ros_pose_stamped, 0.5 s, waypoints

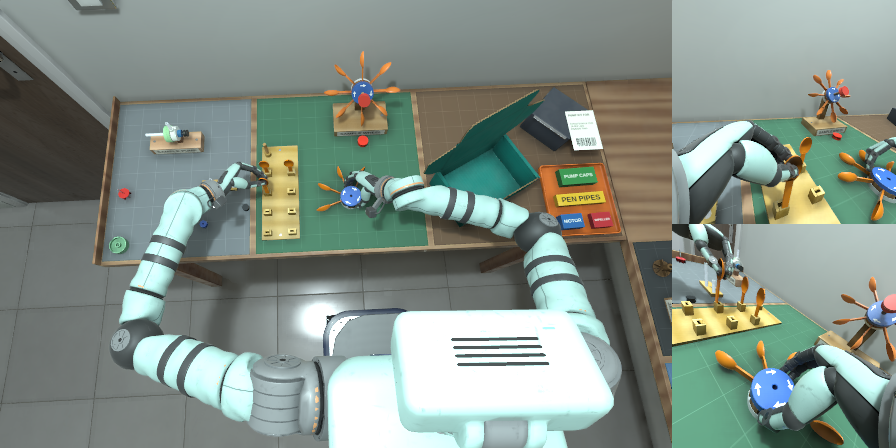R 498 85 30, -15 36 -92, 93 38 0, 49, tips 13 9 104, 18 72 105, 3 70 105. L 525 315 96, -1 -81 -59, -100 2 -2, 0, tips 13 -35 104, 17 -46 105, 3 -44 105. Base. Camera 161 147 967, 27 -1 -96, -5 -100 0
right_pose: {position: {x: 0.4978, y: 0.0851, z: 0.0301}, orientation: {x: -0.547, y: -0.814, z: -0.109, w: 0.166}}
right_gripper: {position: 0.0492}
right_thumb: {thumb_x: 0.0127, thumb_y: 0.0095, thumb_z: 0.1045}
right_index: {index_x: 0.0178, index_y: 0.0724, index_z: 0.1054}
right_middle: {middle_x: 0.0033, middle_y: 0.0701, middle_z: 0.1051}
left_pose: {position: {x: 0.5248, y: 0.3145, z: 0.0955}, orientation: {x: 0.620, y: -0.640, z: 0.323, w: 0.320}}
left_gripper: {position: 0.0000}
left_thumb: {thumb_x: 0.0128, thumb_y: -0.0351, thumb_z: 0.1044}
left_index: {index_x: 0.0174, index_y: -0.0459, index_z: 0.1051}
left_middle: {middle_x: 0.0029, middle_y: -0.0441, middle_z: 0.1053}
base: {forward: 0.0000, left: 0.0000, turn_left: 0.000}

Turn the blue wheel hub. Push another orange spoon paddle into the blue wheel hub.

right_pose: {position: {x: 0.4979, y: 0.0849, z: 0.0297}, orientation: {x: -0.547, y: -0.813, z: -0.109, w: 0.166}}
right_gripper: {position: 0.0347}
right_thumb: {thumb_x: 0.0137, thumb_y: 0.0209, thumb_z: 0.1042}
right_index: {index_x: 0.0170, index_y: 0.0646, index_z: 0.1054}
right_middle: {middle_x: 0.0034, middle_y: 0.0655, middle_z: 0.1044}
left_pose: {position: {x: 0.5039, y: 0.2874, z: 0.1012}, orientation: {x: 0.475, y: -0.805, z: 0.295, w: 0.196}}
left_gripper: {position: 0.0006}
left_thumb: {thumb_x: 0.0138, thumb_y: -0.0441, thumb_z: 0.1014}
left_index: {index_x: 0.0174, index_y: -0.0399, index_z: 0.1031}
left_middle: {middle_x: 0.0038, middle_y: -0.0391, middle_z: 0.1033}
base: {forward: -0.0001, left: 0.0000, turn_left: 0.000}
